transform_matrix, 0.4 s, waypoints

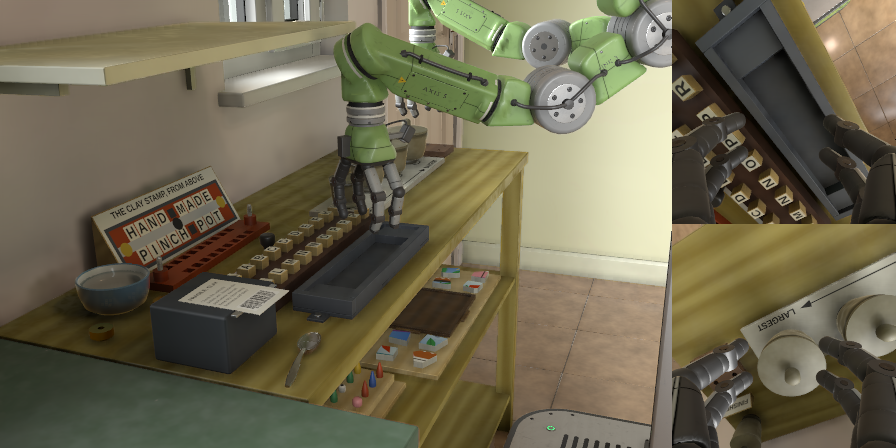R 491 -252 144, 0 0 -100, 42 91 0, 66, tips 19 -41 147, 18 41 147, -18 40 146, -18 -41 146. L 384 358 79, 0 0 -100, -82 57 0, 73, tips 19 45 146, 18 -44 146, -18 -44 146, -18 45 146. Base. Camera -61 1462 453, 39 -87 -31, -91 -40 -3
right matrix: -0.909 0.416 0.004 0.491 0.416 0.909 0.000 -0.252 -0.004 0.001 -1.000 0.144; gripper: 0.066; thumb: 0.019 -0.041 0.147; index: 0.018 0.041 0.147; middle: -0.018 0.040 0.146; ring: -0.018 -0.041 0.146
left matrix: -0.574 -0.819 -0.002 0.384 -0.819 0.574 -0.001 0.358 0.002 0.001 -1.000 0.079; gripper: 0.073; thumb: 0.019 0.045 0.146; index: 0.018 -0.044 0.146; middle: -0.018 -0.044 0.146; ring: -0.018 0.045 0.146
base: 0.000 0.000 0.000

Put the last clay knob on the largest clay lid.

right matrix: -0.909 0.416 0.000 0.466 0.416 0.909 0.000 -0.252 0.000 0.000 -1.000 0.153; middle: -0.018 0.041 0.146
left matrix: -0.574 -0.819 -0.001 0.383 -0.819 0.574 0.000 0.358 0.001 0.001 -1.000 0.079; gripper: 0.074; thumb: 0.019 0.044 0.146; index: 0.018 -0.045 0.147
